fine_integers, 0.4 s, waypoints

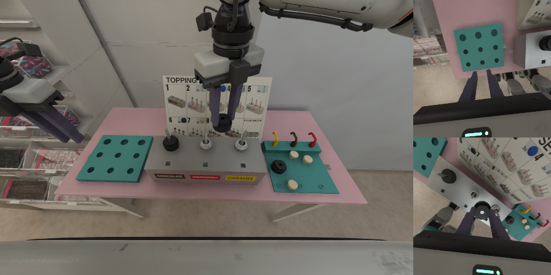R 423 -45 248, -1 -1 -100, 44 -90 1, 40. L 385 384 207, 0 0 -100, -3 -100 0, 28. Base. Head 0 52. Camera 145 0 515, 61 0 -79, 0 -100 0
42257,-4508,24809,30504,7109,-196,4016,38500,38388,20660,-31397,397,-41,2757,0,0,0,7,9089

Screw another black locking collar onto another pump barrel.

42804,236,21462,29203,11445,24,3498,38498,38400,20663,-31365,340,-67,2757,-69,9,-4,158,9047
